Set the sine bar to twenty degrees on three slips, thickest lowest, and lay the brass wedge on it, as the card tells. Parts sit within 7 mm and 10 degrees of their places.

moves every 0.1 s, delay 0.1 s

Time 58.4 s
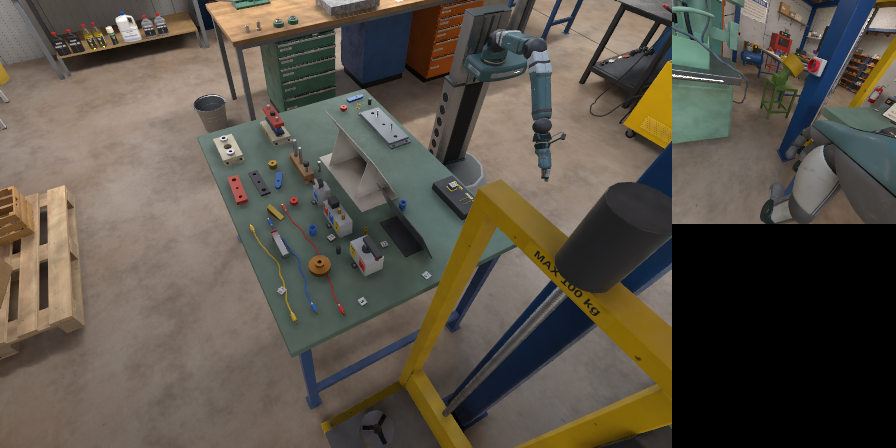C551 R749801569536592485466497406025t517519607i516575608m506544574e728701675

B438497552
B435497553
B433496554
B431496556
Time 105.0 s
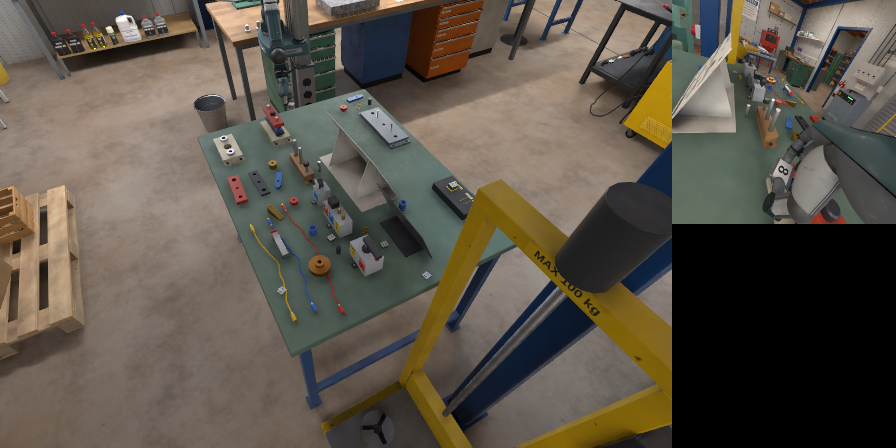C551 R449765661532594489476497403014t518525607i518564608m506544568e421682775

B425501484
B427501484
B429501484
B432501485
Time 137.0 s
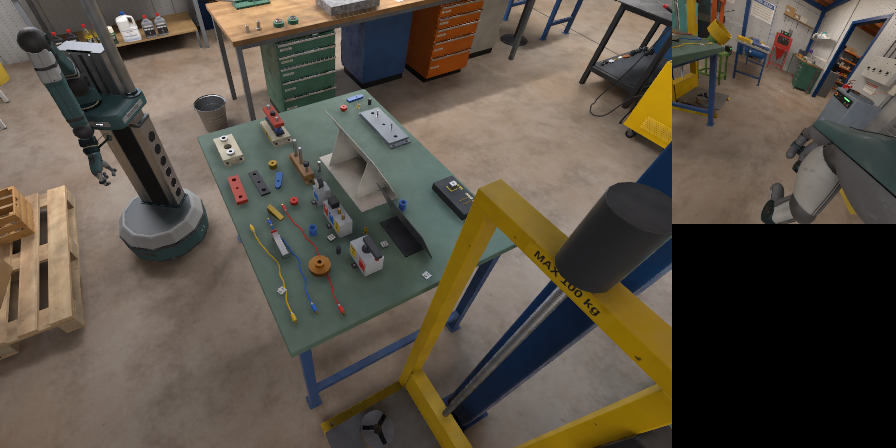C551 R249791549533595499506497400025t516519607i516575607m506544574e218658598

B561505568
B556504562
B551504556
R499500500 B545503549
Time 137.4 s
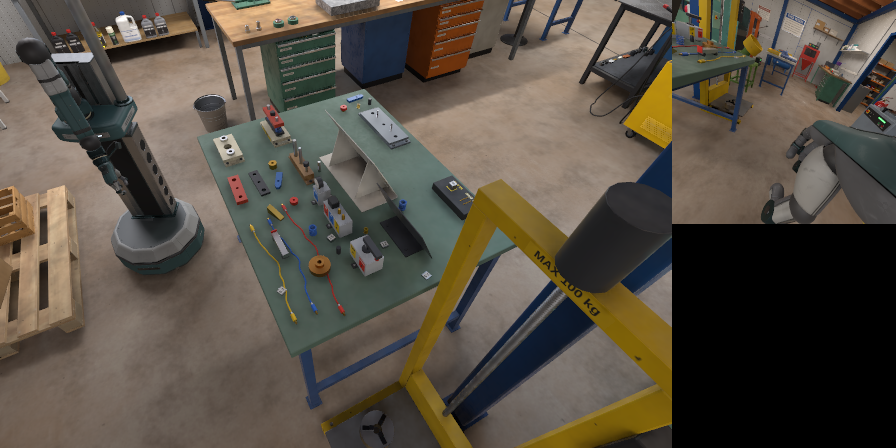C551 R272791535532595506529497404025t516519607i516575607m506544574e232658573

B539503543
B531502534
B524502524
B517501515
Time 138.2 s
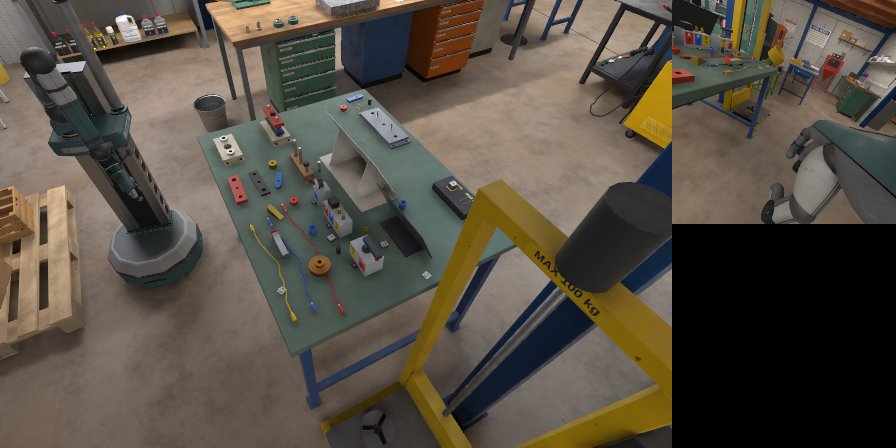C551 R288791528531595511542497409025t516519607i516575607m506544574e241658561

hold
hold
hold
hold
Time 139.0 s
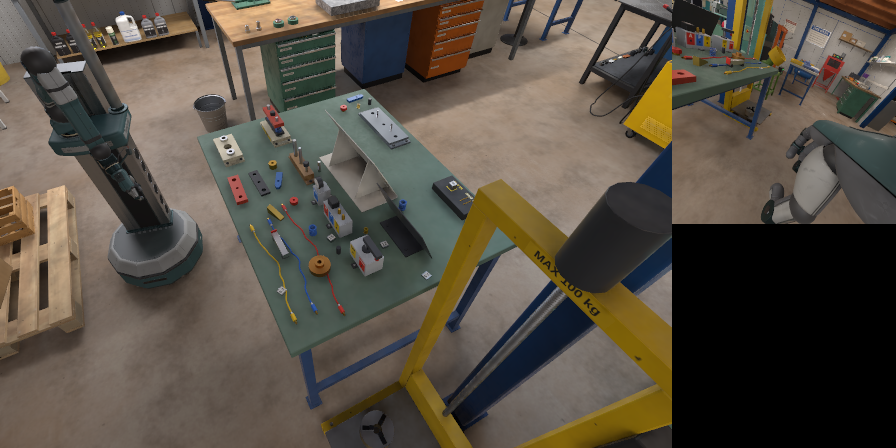C551 R288791529531595511542497410025t516519607i516575607m506544574e241658562

B513500516
B521500524
B528501531
R501500500 B535501538
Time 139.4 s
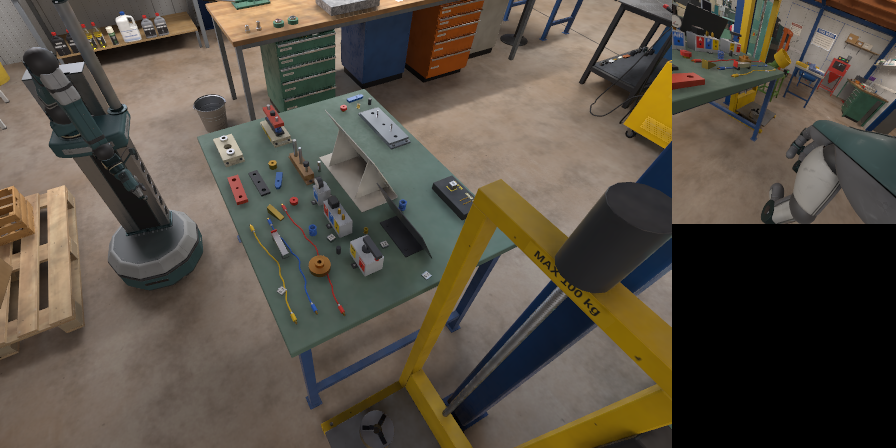C551 R295791529530595513549496413025t516519607i516575607m506544574e247658558

B541501546
B546501554
B551502563
B555503570
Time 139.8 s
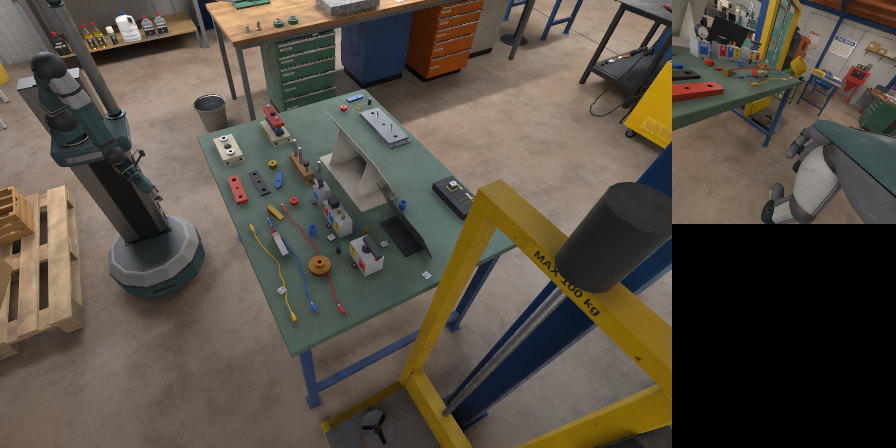C551 R310791528528595517560497420025t516519607i516575607m506544574e257658551

B559503575
B562504578
R500500501 B563504582
B564504584
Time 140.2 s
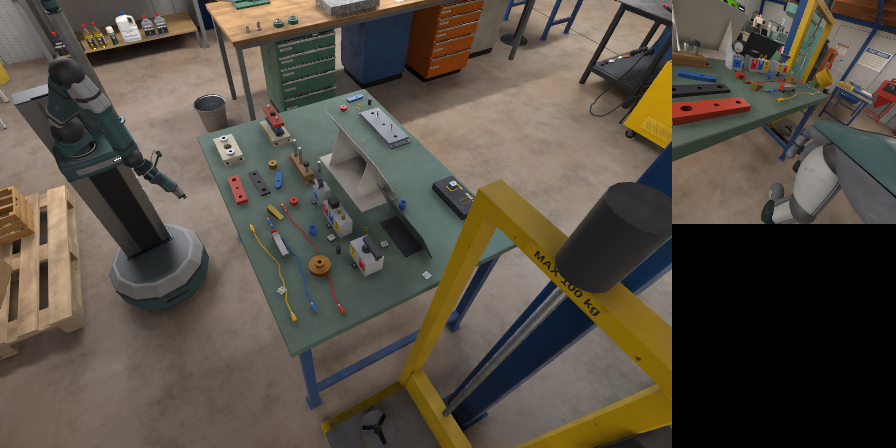C551 R334791530524595522576497435025t516519607i516575607m506544574e278658542

B564504583
B563505583
B562505582
R500500501 B559504577
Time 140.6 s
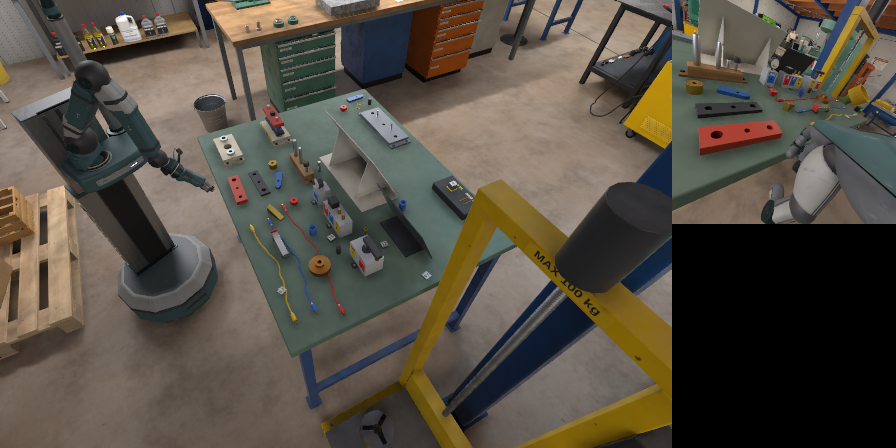C551 R359791540517594528589497455025t516519607i516575607m506544574e302658537

B555504571
B552504568
B547503561
R500500500 B541503552
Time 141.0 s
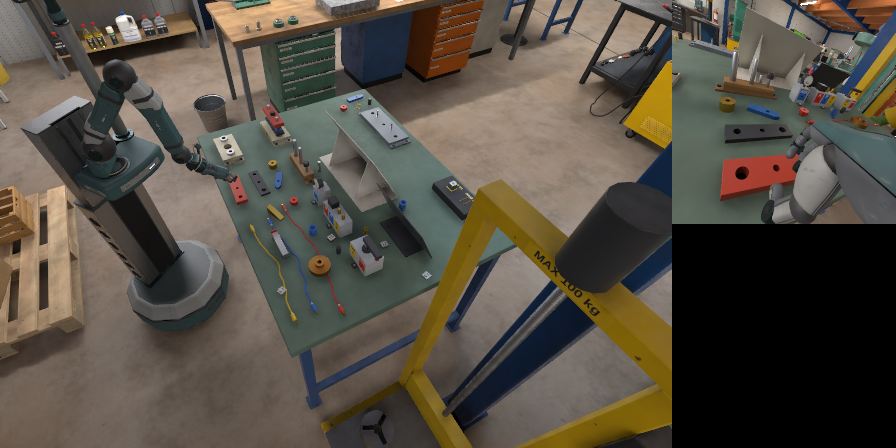C551 R379791554511595531597497476025t516519607i516575607m506544574e323658538

B535502544
B528502535
R500500499 B521501525
B514501516
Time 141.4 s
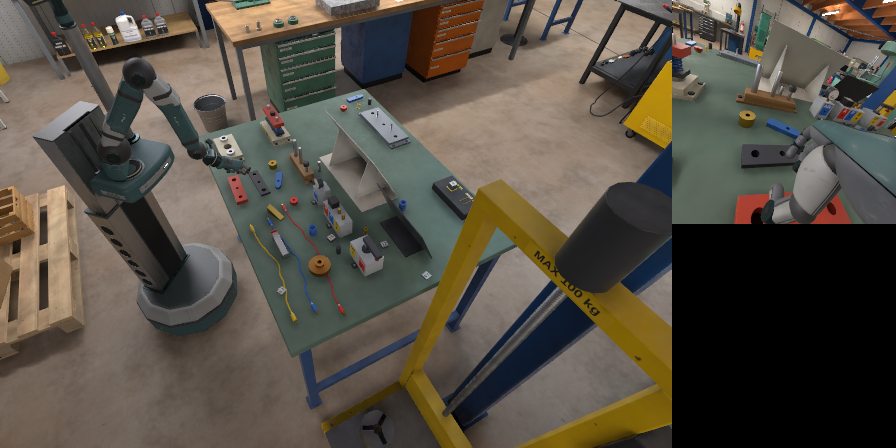C551 R390791565507595532599497489025t516519607i516575607m506544574e337658542

B506501507
hold
hold
hold
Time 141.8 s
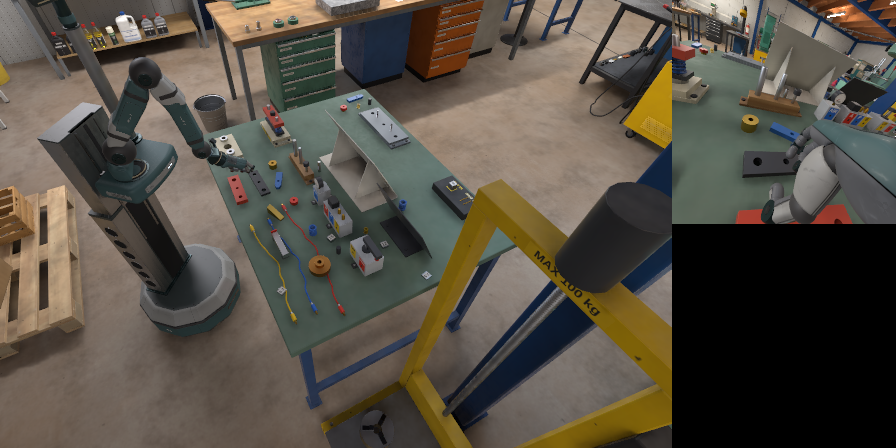C551 R393791566506595532600497492025t516519607i516575607m506544574e340658542

hold
hold
hold
hold
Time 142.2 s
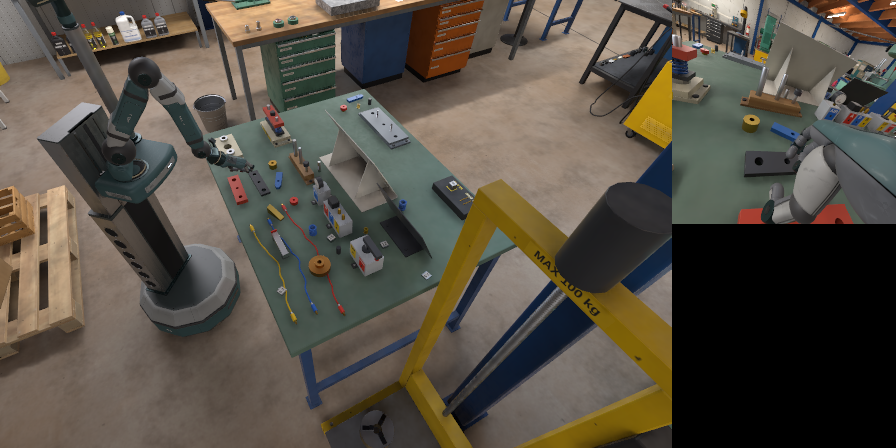C551 R392791567506595532600497492025t516519607i516575607m506544574e340658542

hold
R510493491500503500500
R521485481500507500500
R529480471501510500500
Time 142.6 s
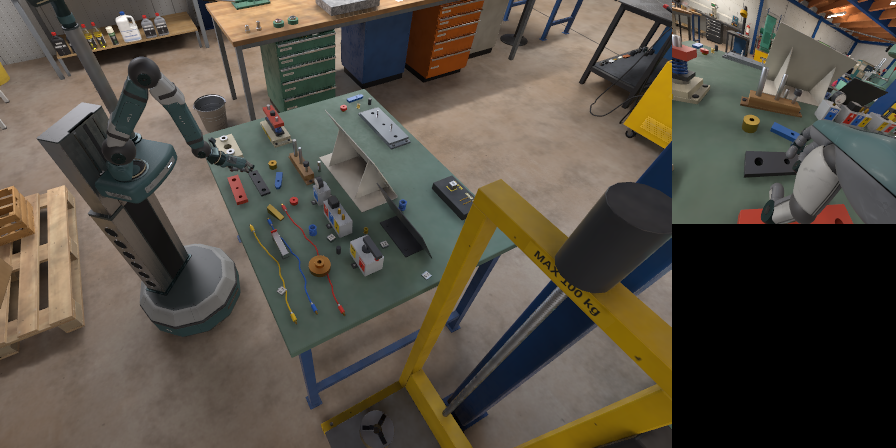C551 R394790566506595532600497491025t516519607i516575607m506544574e340658542

R533479464501512500500
R534479458500512499500
R532481454500512499500
R529485451500513500500
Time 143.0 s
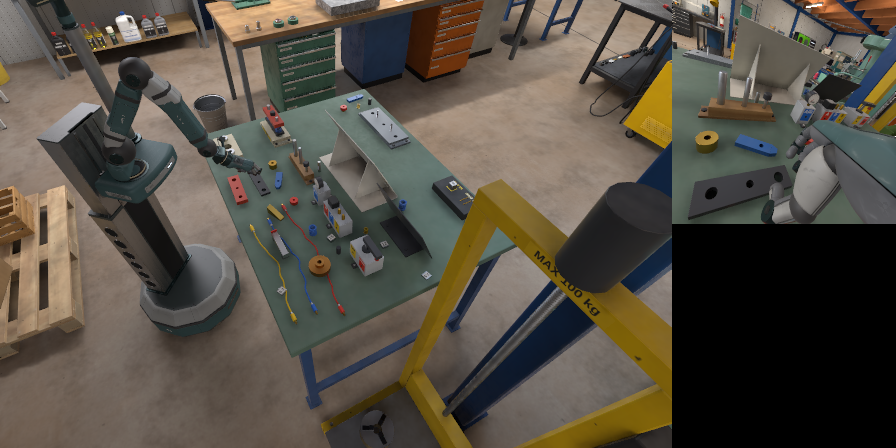C551 R407782552511594532597497475025t516519607i516575607m506544574e336654534

R527488448501513500500
R524491446501513499500
R520494444500513499500
R514498441500513499500
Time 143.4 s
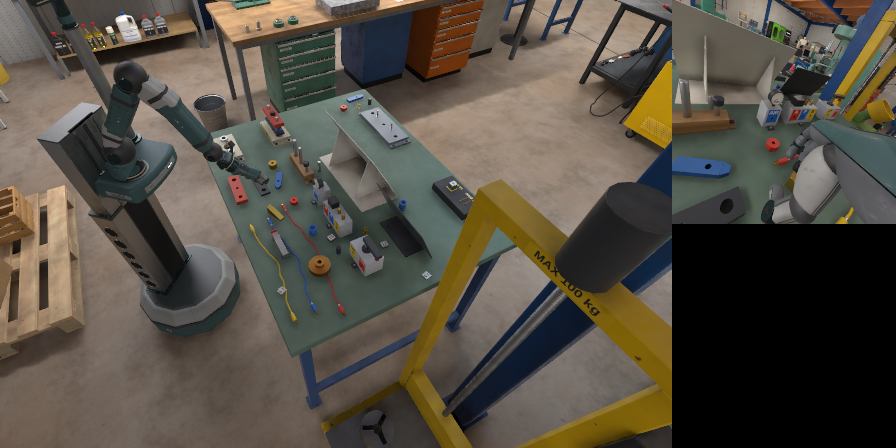C551 R419776532517594530591497458025t516519607i516575607m506544574e336654526

R509500440500513499500
R504501440500513500500
R500501440500513500500
R498503440500513499500
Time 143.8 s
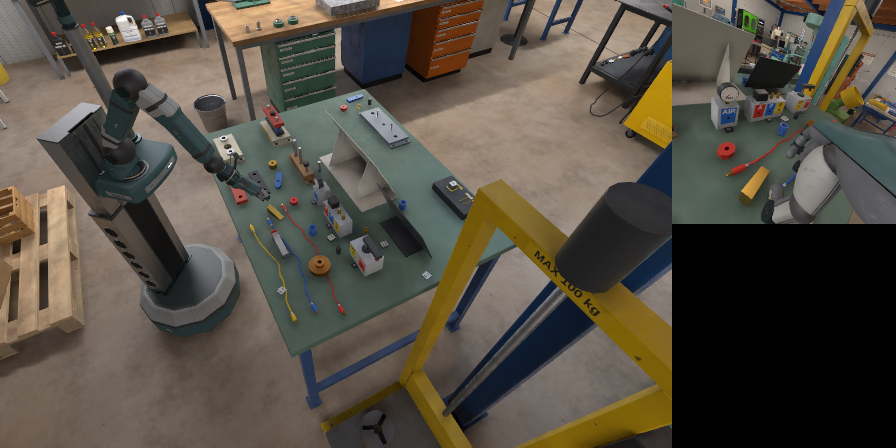C551 R423776506524593527580497440025t516519607i516575607m506544574e338656516

R498504440500513499500
R500507440500512499500
R503508441500512499500
R506511442500511500500
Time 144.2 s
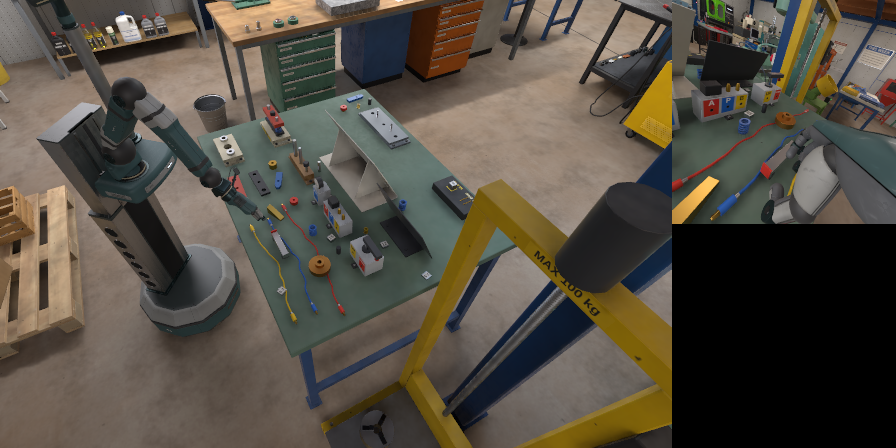C551 R424778482529593523567497426025t516519607i516575607m506544574e341660506

R508512442500510500500
R510514443500509499500
R512516444500509499500
R515518446500508499500
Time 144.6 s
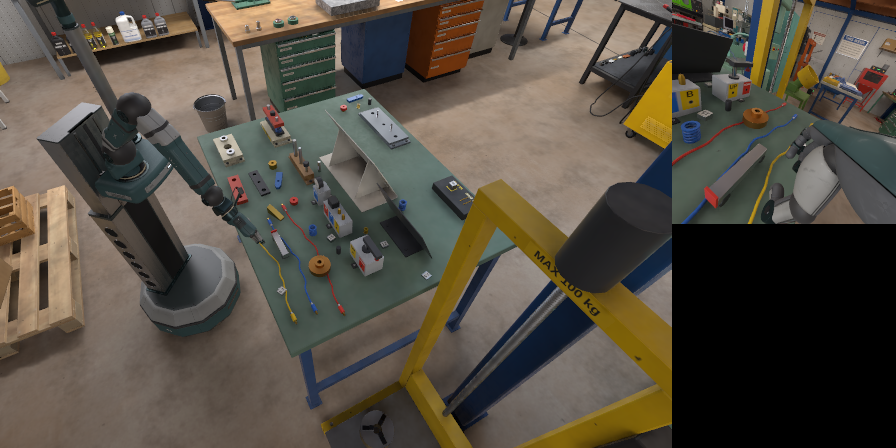C551 R428782461532593520558497418025t516519607i516575607m506544574e344666498

R517519447500507499500
R519521449500506499500
R520522450500505499500
R521523452500505499500
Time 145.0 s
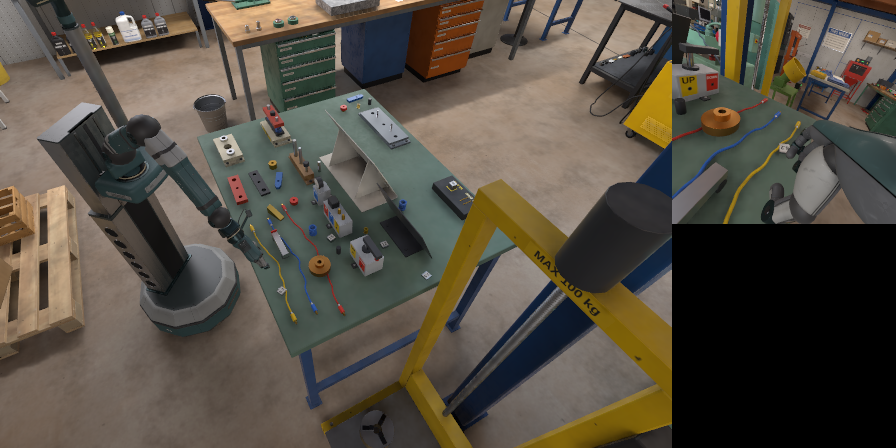C551 R435790439535592517549498413025t516519607i516575607m506544574e351679487

R521522454500505499500
R517518462
R512513472499502499500
R506506485
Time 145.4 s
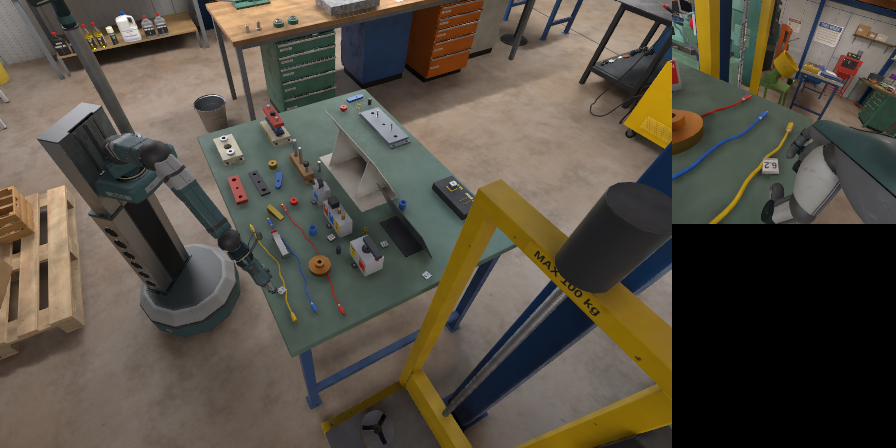C551 R443799421536592515543498410025t516519607i516575607m506544574e356696479

hold
hold
hold
R500500500
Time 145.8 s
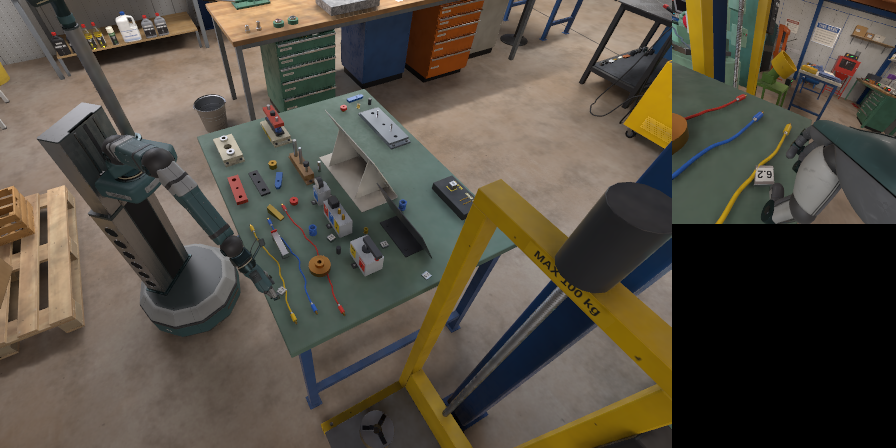C551 R445801417537592514542497409025t516519607i516575607m506544574e356700477

hold
hold
R505506502500498501500
R510511504499496502500
R512515505499495503500
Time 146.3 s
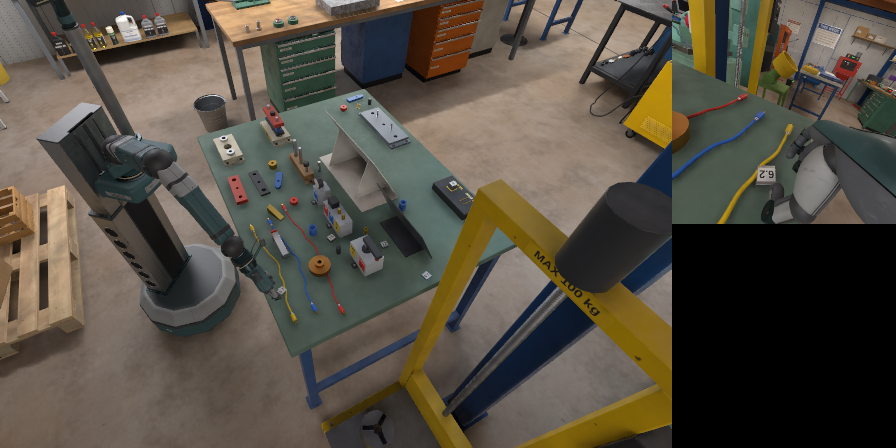C551 R446802418536592514544497410025t516519607i516575607m506544574e357701477

R511514505499496503500
R507512504499497502500
R503509502
R501505500
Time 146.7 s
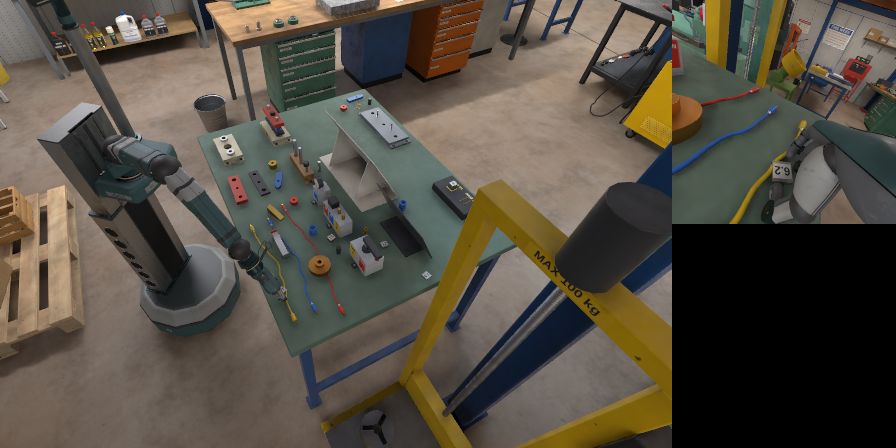C551 R450808419532594515549497413026t516519607i516575607m506544574e359709477

hold
hold
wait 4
Rt501504500i501495500
hold
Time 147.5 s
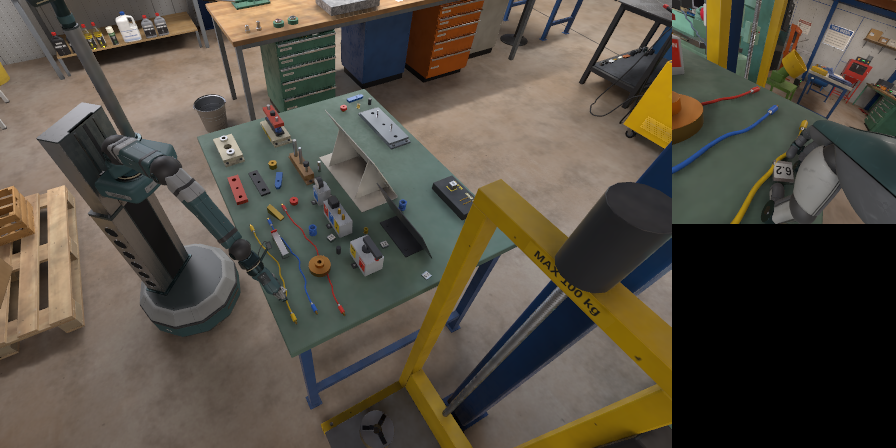C551 R450808419532594515549497413025t516519606i516574607m506544574e359709477

Rt501504500
Ri500495500
Ri500495500
Rt499497500
